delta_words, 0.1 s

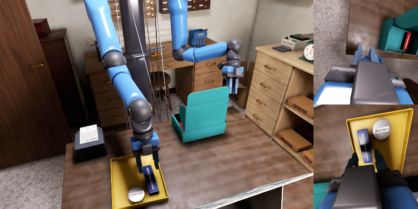R -61 604 529, 6 98 -19, -97 1 -26, 50. L 354 546 947, -6 89 -46, -94 -21 -27, 22. Base. Camera 1536, -3 54 84, 100 5 0

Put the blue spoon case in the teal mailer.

R right 1 down 10 near 7 tipaway 0 L right 0 B500500500
